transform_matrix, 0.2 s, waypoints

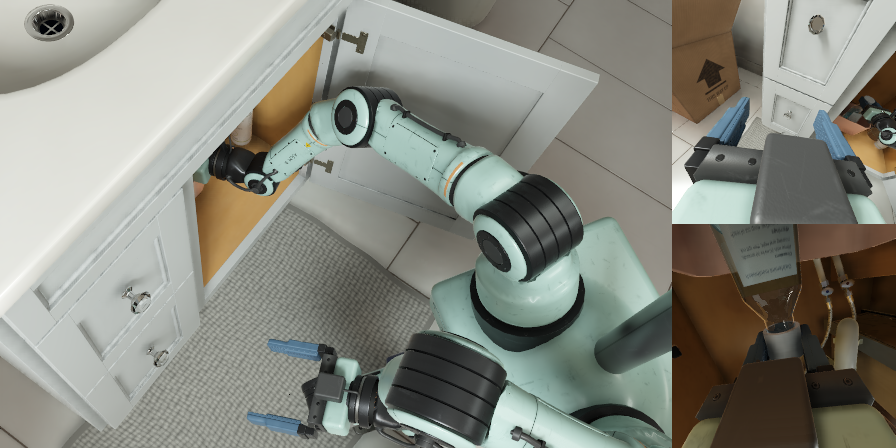R 307 -681 328, 76 -64 -14, 64 77 0, 46. L 273 -138 529, 79 -53 -29, -56 -83 0, 93. Camera 384 41 1500, -27 -35 -90, -93 35 14
right matrix: -0.107 0.643 0.759 0.307 0.090 0.766 -0.636 -0.681 -0.990 0.000 -0.140 0.328; gripper: 0.046
left matrix: 0.241 -0.558 0.794 0.273 -0.168 -0.830 -0.533 -0.138 0.956 -0.005 -0.293 0.529; gripper: 0.093

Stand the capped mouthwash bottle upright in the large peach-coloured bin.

right matrix: -0.107 0.641 0.760 0.306 0.088 0.768 -0.635 -0.681 -0.990 -0.001 -0.138 0.326; gripper: 0.067
left matrix: 0.245 -0.565 0.788 0.273 -0.164 -0.825 -0.541 -0.138 0.956 0.003 -0.295 0.529; gripper: 0.094
